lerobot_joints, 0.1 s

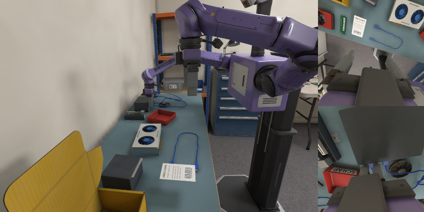R joints 107 21 47 59 -31 -83 57, 641 -216 54, -1 0 -100, -13 -99 0, 16. L joints 163 59 38 92 -10 -132 70, 448 394 341, 0 0 -100, 0 -100 0, 94. Torso joints 734. Base. Camera 525 965 507, 5 -93 -37, -100 -3 -6
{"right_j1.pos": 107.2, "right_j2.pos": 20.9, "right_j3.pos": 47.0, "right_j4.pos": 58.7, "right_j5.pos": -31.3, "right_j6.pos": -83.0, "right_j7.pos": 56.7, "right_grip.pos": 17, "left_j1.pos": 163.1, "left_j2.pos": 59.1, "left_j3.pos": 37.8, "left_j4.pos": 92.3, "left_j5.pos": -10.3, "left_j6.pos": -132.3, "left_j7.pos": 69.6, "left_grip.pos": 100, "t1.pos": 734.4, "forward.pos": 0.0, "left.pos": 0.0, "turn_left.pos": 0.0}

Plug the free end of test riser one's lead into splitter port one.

{"right_j1.pos": 107.7, "right_j2.pos": 21.5, "right_j3.pos": 47.0, "right_j4.pos": 59.9, "right_j5.pos": -31.9, "right_j6.pos": -82.2, "right_j7.pos": 56.9, "right_grip.pos": 0, "left_j1.pos": 163.2, "left_j2.pos": 59.2, "left_j3.pos": 37.8, "left_j4.pos": 92.3, "left_j5.pos": -10.3, "left_j6.pos": -132.2, "left_j7.pos": 69.6, "left_grip.pos": 100, "t1.pos": 734.5, "forward.pos": 0.1, "left.pos": 0.0, "turn_left.pos": 0.0}
